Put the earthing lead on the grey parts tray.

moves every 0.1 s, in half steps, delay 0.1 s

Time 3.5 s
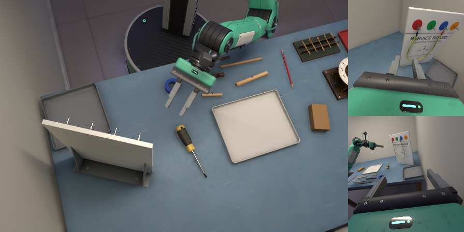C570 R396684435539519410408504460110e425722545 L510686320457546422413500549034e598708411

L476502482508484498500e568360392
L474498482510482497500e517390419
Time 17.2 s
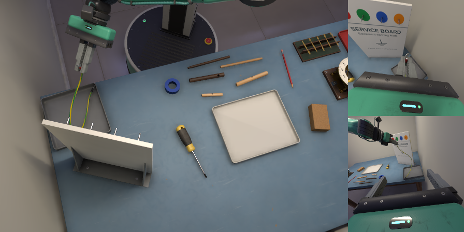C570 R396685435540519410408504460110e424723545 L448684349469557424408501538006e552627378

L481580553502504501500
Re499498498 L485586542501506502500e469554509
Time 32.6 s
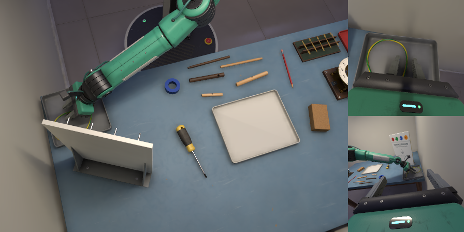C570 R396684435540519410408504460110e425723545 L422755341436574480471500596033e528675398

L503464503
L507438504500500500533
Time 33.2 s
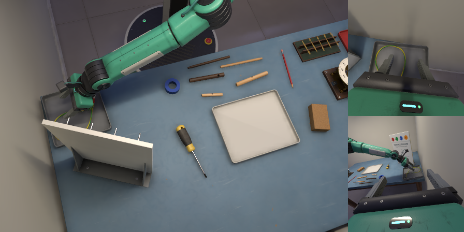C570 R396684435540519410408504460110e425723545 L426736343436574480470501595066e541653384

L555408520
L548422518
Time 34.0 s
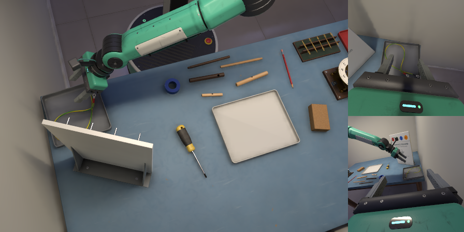C570 R396684435540519410408504460110e425723545 L438716347436575480471500596066e553633378

hold
hold
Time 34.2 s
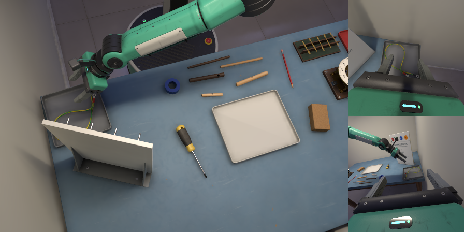C570 R396684435540519410408504460110e425723545 L438716347436575480471500596066e553633378

L502498501
hold
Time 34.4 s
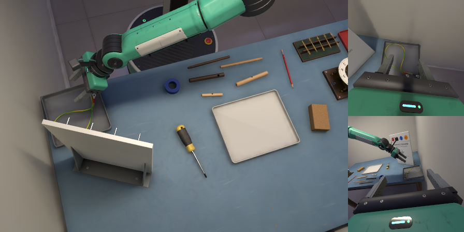C570 R396684435540519410408504460110e425723545 L438716347436575480471500596066e553633378

hold
hold
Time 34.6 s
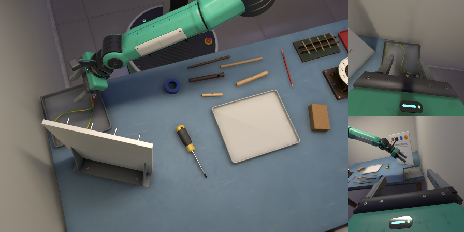C570 R396684435540519410408504460110e425723545 L438716346436575480471500596066e553633378

hold
hold
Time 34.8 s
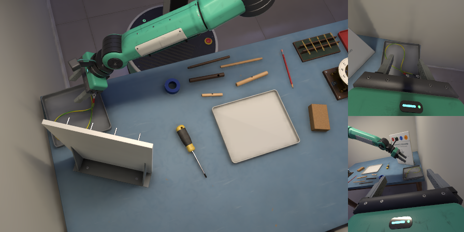C570 R396684435540519410408504460110e425723545 L438716346436575480471500596066e553633378

done
